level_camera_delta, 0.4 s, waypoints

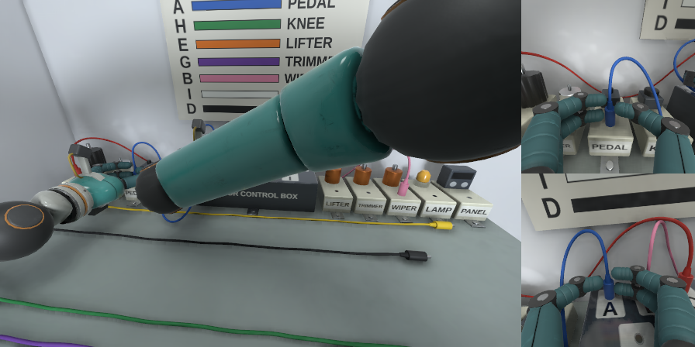R -105 167 485, 11 12 99, 99 3 -11, 11, tips 0 -15 129, 12 12 130, -12 14 131. L -285 194 441, 10 8 99, 99 2 -10, 11, tips 0 17 129, 12 -10 130, -12 -12 130. Base. Head -7 25. Camera 1064, 0 42 91, 100 0 0

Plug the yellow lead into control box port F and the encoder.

R499503487499500500508t500497500i500505500m500502500 L499505494498500501513t500505500i500491501m500493500 B500500500 E501500
